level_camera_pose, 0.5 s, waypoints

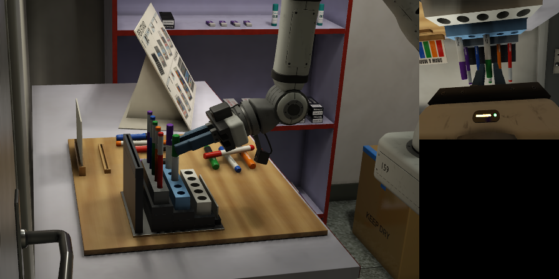R -35 478 1215, -91 34 -23, 24 0 -97, 19. Base. Camera 630, 2 36 93, 100 -4 0
R491619554409534477524500403019 B500500500

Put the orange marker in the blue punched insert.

R495617556410535474531508405019
